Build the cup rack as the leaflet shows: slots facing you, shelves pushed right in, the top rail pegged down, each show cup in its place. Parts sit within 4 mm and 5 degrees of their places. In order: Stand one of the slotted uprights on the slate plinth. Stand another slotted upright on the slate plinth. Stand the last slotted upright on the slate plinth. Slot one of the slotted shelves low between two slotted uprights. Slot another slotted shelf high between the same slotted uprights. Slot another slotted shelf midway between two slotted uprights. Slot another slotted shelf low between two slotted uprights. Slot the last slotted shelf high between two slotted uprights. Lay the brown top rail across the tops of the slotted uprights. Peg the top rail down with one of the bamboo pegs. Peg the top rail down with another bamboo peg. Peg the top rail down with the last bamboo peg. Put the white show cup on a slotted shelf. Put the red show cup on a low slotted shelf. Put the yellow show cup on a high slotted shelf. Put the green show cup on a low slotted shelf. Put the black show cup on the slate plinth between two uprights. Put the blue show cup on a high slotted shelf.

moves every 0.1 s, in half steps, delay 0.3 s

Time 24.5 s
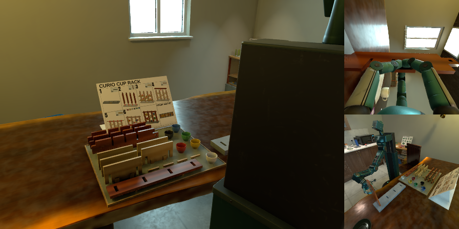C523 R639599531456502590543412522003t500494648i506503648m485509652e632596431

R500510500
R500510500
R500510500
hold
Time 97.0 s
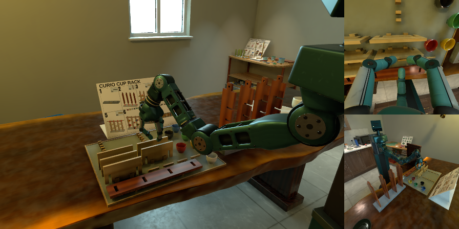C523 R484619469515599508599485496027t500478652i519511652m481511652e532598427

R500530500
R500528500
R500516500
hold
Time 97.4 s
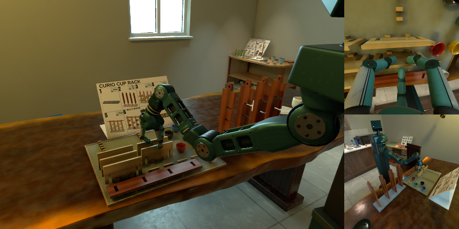C523 R484628469515598508599485496027t500478652i519511652m481511652e534603425

hold
Rt500502500i498499500m502499500
Rt500508500i493496500m507496500
Rt500505500i496498500m503498500
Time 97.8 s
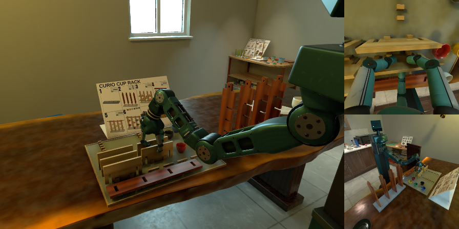C523 R484631469515598508599485496027t500478652i519511652m481511652e535604424

Rt500508497i489494495m511494495
Rt500501500i498499500m502499500
Rt500503501i497498501
Rt500504498i495497497m507496496
Rt500516491i480488486m522487485
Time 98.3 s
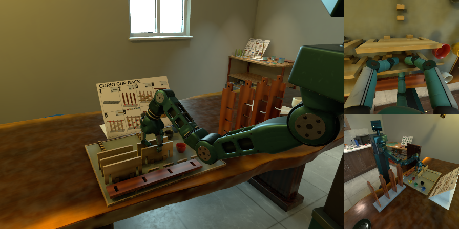C523 R484631469515598508599485496012t500485651i512507651m487507651e535604424

Rt500525483i469482473m533481472
Rt500523483i471483473m534480470
R500496500t500519486i473485475
R500480500t500518487i474485476
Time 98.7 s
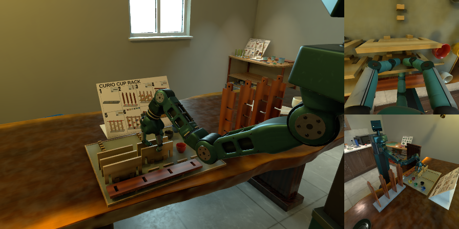C523 R484631469515598508599485496005t500491649i507504649m487507651e535604424

R500462502
R500442500
R502426502
R509412513
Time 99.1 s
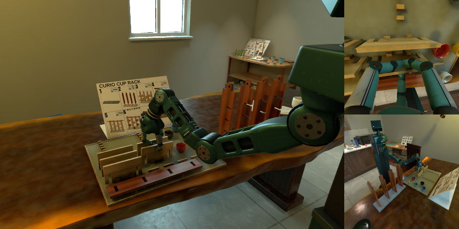C523 R484628469515598508599485496002t500494647i506504648m487508651e534602425

R518406529502500498500
R532414552508502497500
R545430569510504499500
R550438578512504499500
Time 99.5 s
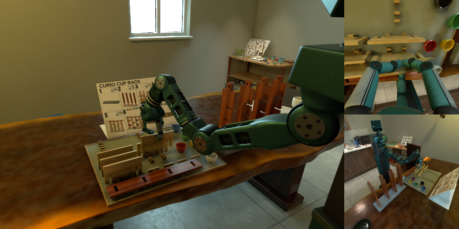C523 R485611471515598509599485496002t500494647i506504648m487508651e531592431

R552438578512502497500
R554436576512502499500
R556438574512502501500
R560438572514502501500
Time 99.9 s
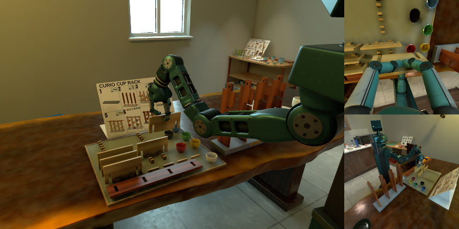C523 R495596486516597516599485493002t500494647i506504648m487508651e534581440

R563440569514500501500
R567440567516500501500
R567440565516500503500
R571442563516500503500
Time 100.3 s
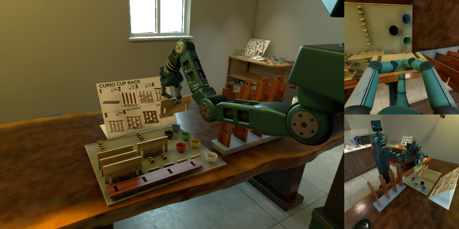C523 R507583502517596525598485490002t500494647i506504648m487508651e541571448

R575444563516500503500
R579446560516498503500
R582450556516498503500
R584450554518500503500
